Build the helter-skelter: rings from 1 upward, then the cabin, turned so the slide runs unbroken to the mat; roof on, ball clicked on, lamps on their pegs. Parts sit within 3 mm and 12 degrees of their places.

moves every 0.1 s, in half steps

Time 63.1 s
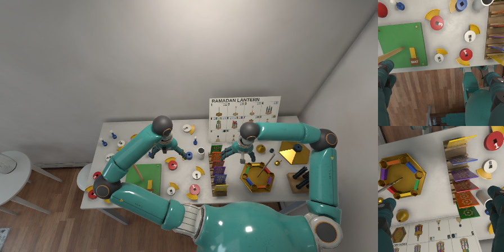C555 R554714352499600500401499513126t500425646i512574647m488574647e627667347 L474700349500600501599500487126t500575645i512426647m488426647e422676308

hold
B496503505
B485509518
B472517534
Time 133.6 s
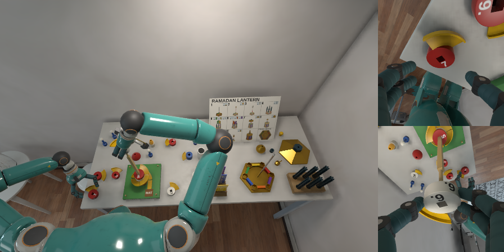C555 R430673347459590514468500405045t500469645i512531646m488531647e523648336 L362762330525590466582499557070t500544645i512457647m488457646e300678300

hold
R500512500500498498500 L503520497500502502500t500495501i500505500m500505501
R500526500 L506538493500504502500
R498534500499498498500 L506544493500504500500t500495500m500505500e507516514
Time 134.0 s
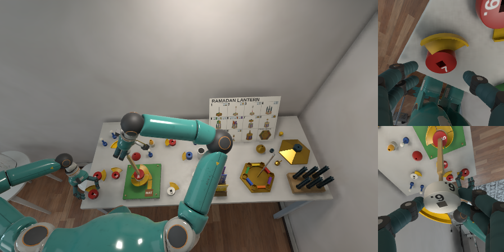C555 R430677347460591514469500405045t500469645i512531646m488531647e523650336 L363767329524591465583500555062t500540646i512460647m488461647e301680302

R500538500 L503538497t500495500i500505500m500505500
R500544500 L500530500t500495500i500505500m500505500
R500550500 L500524500t500495500i500505500m500505500
R500550500 L500512500t500495500i500505500m500505500
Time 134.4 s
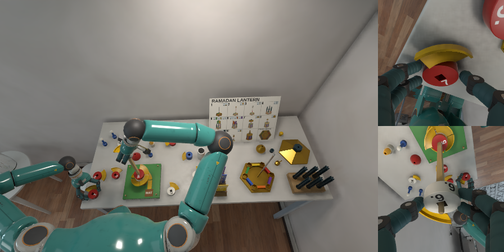C555 R430687347461591513469500405045t500469645i512531646m488531647e524654337 L363773329524591465583499555052t500535646i512465647m488466647e302683304

R500552500 Lt500495500i500505500m500505500
R500554500 Lt500495500i500505500m500505500
R500560500e510520502 Lt500499500i500505500m500505500
R500572500e509528504 Li500505500m500500499
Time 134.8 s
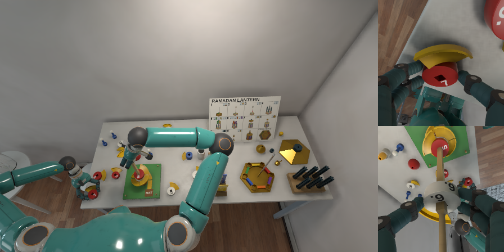C555 R430699347461591513469500405045t500469645i512531646m488531647e526659338 L363773329524591465583500555048t500532646i512466647m488468647e302683304

R500584500e506540508 Li500505500
R500590500 Li500505500
R500594500 Li500505500
R500594500 Lm500500501
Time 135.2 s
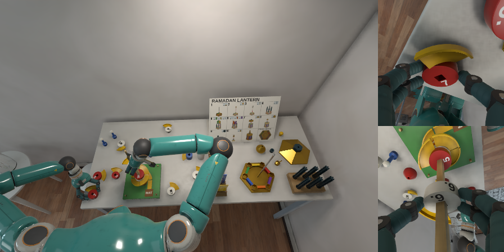C555 R430719347461591513469500405045t500469645i512531646m488531647e527669340 L363773329524591465583500555048t500533646i512468647m488468646e302683304

R500592500
R500588500 Lt500495499i500503499m500502500
R500584500 Lt500487497i500510498m500509498
R500566500e500534502 Lt500479493i500516496m500515496
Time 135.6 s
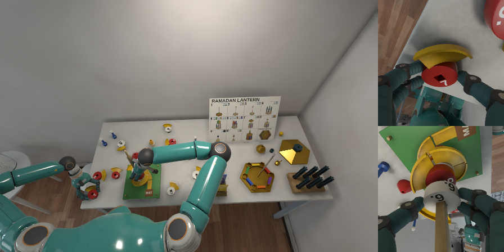C555 R430738347461591513469500405045t500469645i512531646m488531647e527680341 L363773329524591465583500555045t500530645i512469646m488468646e302683304

R500546500 Lt500478493i500519496m500517496
R500524500 Lt500478493i500520495m500517496
hold
hold
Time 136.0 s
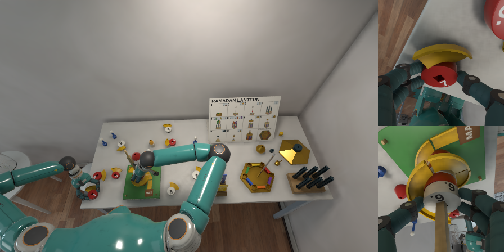C555 R430742347461591513469500405045t500469645i512531646m488531647e527683342 L363773329524591465583499555043t500529645i512469646m488469646e302683304

R500502500t500517496i500487498m500486497 L502466500m500517496
Rt500506499i500496499m500495499 L502426500
R500502500t500499500i500501500m500501500 L501394502500498500500
Rt500498500i500502500m500502500 L505382505500492500500
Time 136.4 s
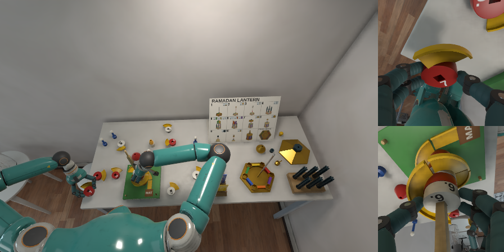C555 R430742347461591513469500405048t500467645i512532646m488532647e527683342 L363757329524591466583499556043t500529645i512469646m488469646e301676300

R500500500t500497500i500503500m500503500 L516380520500472500500
R502492500t500496500i500504500m500504500 L529384536498454500500e498456483
R513466497t500494500i500506500m500506500 L538394548498440500500e502458492
R530442493i500504500m500504500 L541400553500432500500
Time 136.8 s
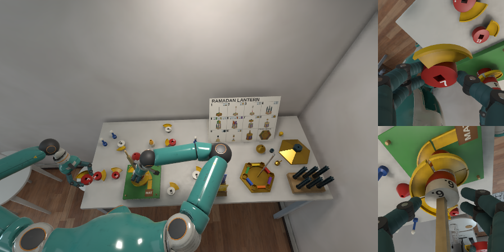C555 R432738347461591513469501405057t500462645i512537646m488537647e528682341 L369733338534591477557500582043t500529645i512469646m488469646e300667296

R562432488502502500500t500497500 L543404553500430498500
R593442489500504500500 L545408552500430498500
R617464507500510500500 L545406552500430500500
R630488525500514502500 L545406554498430500500
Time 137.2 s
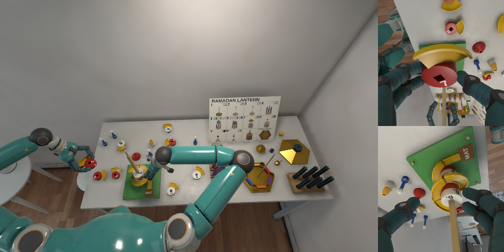C555 R453727347461591516464501407060t500461645i512538646m488538647e546672327 L379712350541591497508499600043t500529645i512469646m488469646e302661297

R634500534500516502500 L547406554500428498500
R631500535500518500500 L545406554500430500500e530458528
R629500535500518500500 L545404554500430500500
R624500534500516500500 L545406552500430500500
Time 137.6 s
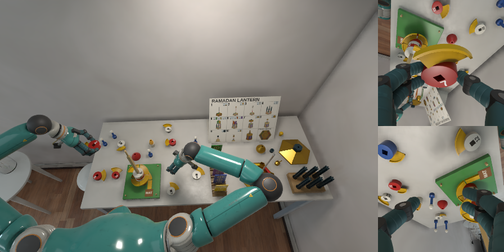C555 R482727354463590521452501412060t500461645i512538646m488538647e563667302 L389692362537591519457499590043t500529645i512469646m488469646e308652303

R602500528500514500500 L547406552500430498500
R573502520500510500500 L543412551500432498500
R538500511 L535428543500444500500
R513500505500502498500 L526448531500458500500
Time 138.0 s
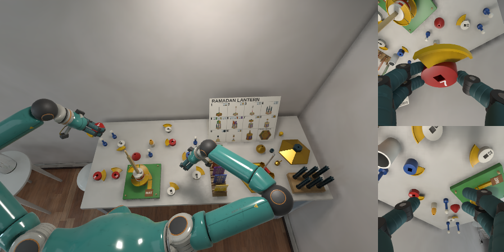C555 R495727358464590523447501415060t500461645i512538646m488538647e566663290 L397675372526591533423499563043t500529645i512469646m488469646e321642312

L515474516500478500500
hold
L498500500
hold
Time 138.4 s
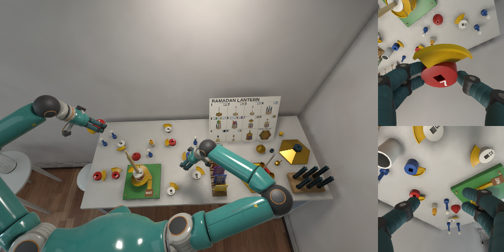C555 R495727358465591523447501415060t500461645i512538646m488538647e566663290 L398672374524591535419499558043t500529645i512469646m488469646e324640313

hold
B496496500
B490489500
B483482500
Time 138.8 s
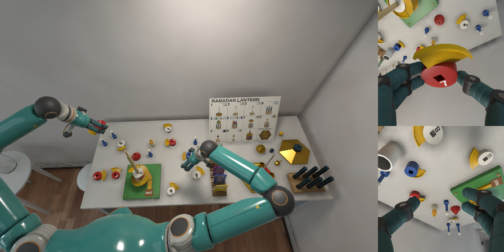C555 R497728356465591523447501415060t500461645i512538646m488538647e568663289 L400673372524591535419499558043t500529645i512469646m488469646e326640311

B477476500
B472471500
L502498499 B469468500
B468467500
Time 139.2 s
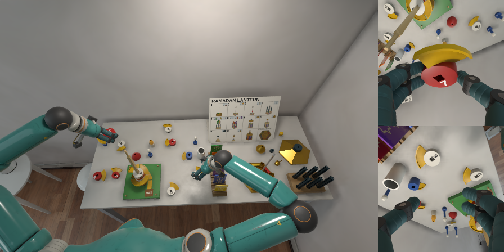C555 R511727344465591523447501415060t500461645i512538646m488538647e580663278 L414672360524591535419499558043t500529645i512469646m488469646e338640301

B469468500
B471470500
B476475500
B482481500
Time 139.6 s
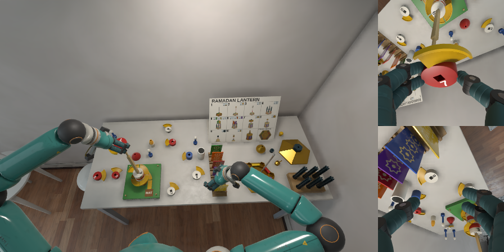C555 R524727332465590524447501415060t500461645i512538646m488538647e594663266 L428672348524591535419498558043t500529645i512469646m488469646e352640289

B488488500
hold
hold
L495502503
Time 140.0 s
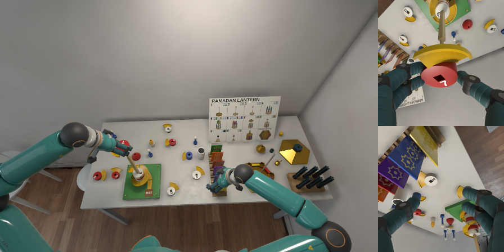C555 R526727331465591523447501415060t500461645i512538646m488538647e597663263 L429672347524591535419499558043t500529645i512469646m488469646e355640286

hold
hold
hold
hold
